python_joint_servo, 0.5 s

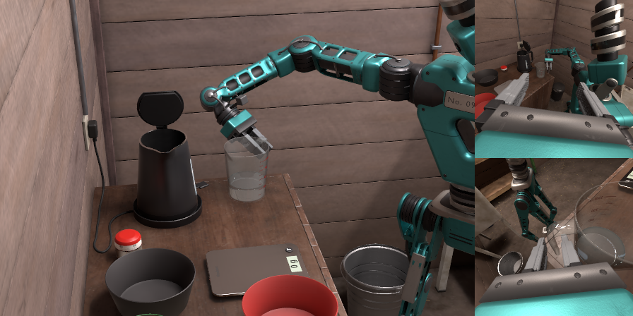R joints 84 100 -108 69 -38 106 -132, 214 -528 91, -7 82 -57, 100 9 0, 30. L joints 86 41 -21 104 -44 83 -12, 303 109 525, -16 -95 -29, -99 17 -2, 94. Torso joints 209. Camera 1648 487 975, -70 -54 -46, -61 80 -1
right.servo_j([1.459, 1.753, -1.879, 1.196, -0.668, 1.847, -2.302])
right.gripper.move(0.030)
left.servo_j([1.494, 0.712, -0.369, 1.816, -0.773, 1.444, -0.208])
left.gripper.move(0.094)
torso.move(0.209)

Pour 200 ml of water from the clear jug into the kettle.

right.servo_j([1.454, 1.758, -1.887, 1.216, -0.660, 1.831, -2.300])
right.gripper.move(0.000)
